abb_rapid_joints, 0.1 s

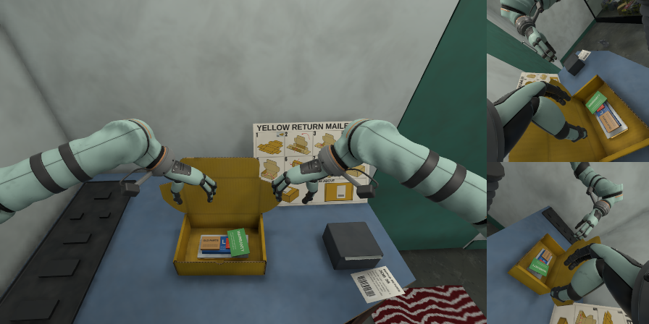R joints 58 55 -42 104 117 -77 -10, 470 -112 1058, 9 8 -99, 11 99 9, 46, tips 12 10 104, 17 68 106, 4 68 105. L joints 65 57 -53 102 115 -74 -8, 481 118 1042, 7 2 -100, -17 99 1, 58, tips 13 -5 105, 18 -75 106, 3 -77 105. Torso joints 308. Base. Head 0 35. Camera 116 0 1449, 78 0 -63, 0 -100 0
T_ROB_R: MoveAbsJ [58.1,55.0,-42.2,104.4,117.1,-77.2,-10.5], vmax, fine, tool0;
T_ROB_R: g_MoveTo 45.8;
T_ROB_R: Set_thumb [12.2,9.9,104.5];
T_ROB_R: Set_index [17.2,68.2,105.5];
T_ROB_R: Set_middle [3.8,68.4,105.0];
T_ROB_L: MoveAbsJ [65.0,56.9,-52.7,102.2,114.9,-73.7,-8.0], vmax, fine, tool0;
T_ROB_L: g_MoveTo 58.0;
T_ROB_L: Set_thumb [13.0,-5.5,104.5];
T_ROB_L: Set_index [18.0,-75.3,105.8];
T_ROB_L: Set_middle [3.0,-76.8,105.5];
Set_torso [308.5];
Set_base [0.0,0.0,0.0];
Set_head [0.1,35.1];

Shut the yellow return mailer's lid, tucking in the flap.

T_ROB_R: MoveAbsJ [61.8,49.9,-43.7,96.5,119.7,-82.2,-19.4], vmax, fine, tool0;
T_ROB_R: g_MoveTo 45.7;
T_ROB_R: Set_thumb [12.3,9.6,104.5];
T_ROB_R: Set_index [17.2,68.6,105.2];
T_ROB_L: MoveAbsJ [65.3,55.5,-51.2,95.4,120.9,-78.9,-21.6], vmax, fine, tool0;
T_ROB_L: g_MoveTo 49.9;
T_ROB_L: Set_thumb [13.0,-11.5,104.5];
T_ROB_L: Set_index [18.0,-74.3,105.8];
T_ROB_L: Set_middle [3.0,-75.8,105.5];
Set_base [0.1,0.0,0.0];
